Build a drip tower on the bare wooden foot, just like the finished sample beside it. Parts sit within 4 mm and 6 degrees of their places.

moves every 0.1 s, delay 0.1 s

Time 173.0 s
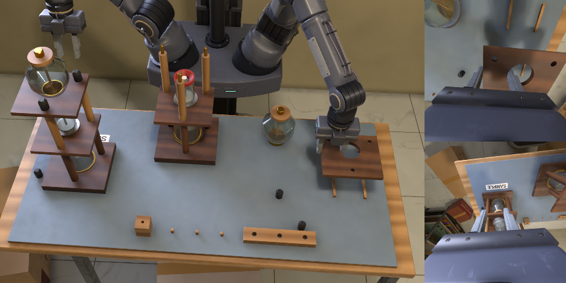C553 R395745512498597475600500492038e383714599 L579784462500600500600500493052e550685523

L479455527e501478547
L477457528e505481548
L475458529e510484549
L473459530e517488549
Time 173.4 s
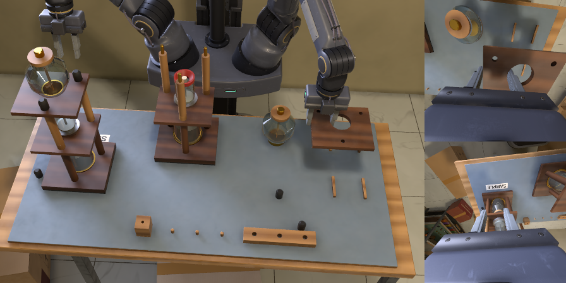C553 R395745512498597475600500492038e383714599 L569766473500600500600500493052e552677543

L471459530e524492548
L469461529e531498542
L468462528e537503533
L466464527e545508522
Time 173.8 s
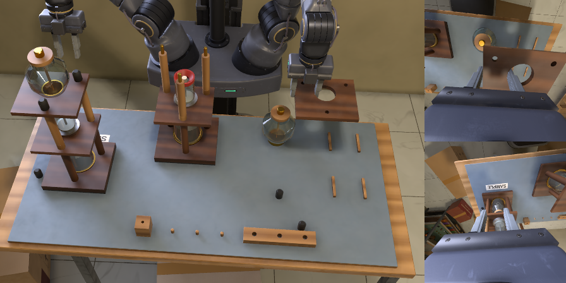C553 R395745512498597475600500492038e383714599 L556750485500600500600500493052e565675561

L465465525e550512507
L461465524
L460466522
L455468520e482494505
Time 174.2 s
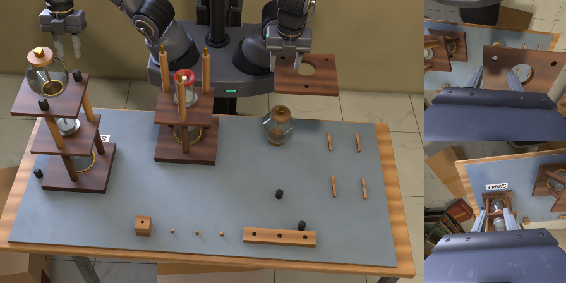C553 R396745512498597474600500492038e383714599 L543737493500600500600500493052e578679563

L453470518e465490510
L452473515e454489512
L451476512e450491510
L449479508e448494506
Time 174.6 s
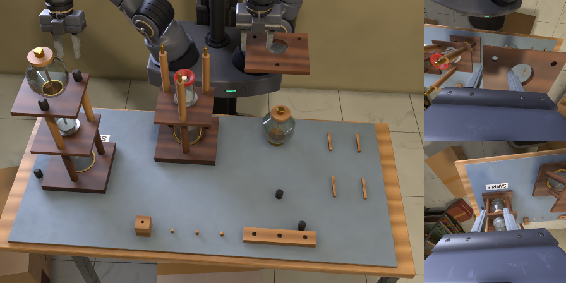C553 R395745512498597474600500492038e383714599 L521725500501600500600499493052e561674566

L447482505e448497502
L447487502e449501498
L446490500e449504495
L446494497e451507491
